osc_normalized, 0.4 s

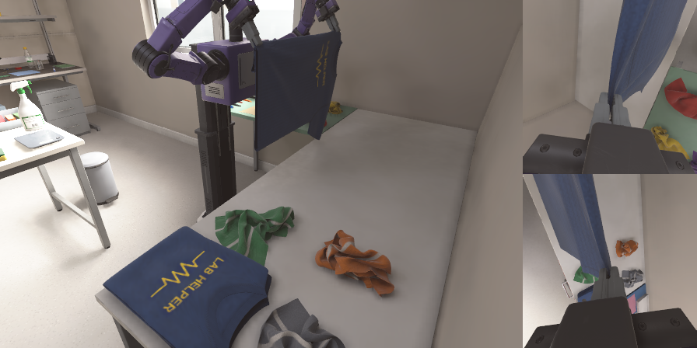R 354 -301 1309, 57 -2 -82, 82 -5 57, 4. L 395 326 1309, 57 -3 -82, -82 5 -57, 8. Base. Camera 908 -1155 1416, -46 73 -50, 85 53 0

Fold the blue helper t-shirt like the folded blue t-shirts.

[-0.012, 0.000, 0.020, -0.006, -0.005, 0.001, 0.98, -0.013, 0.003, 0.017, -0.001, -0.005, 0.000, 0.83, 0.000, 0.000, 0.000]
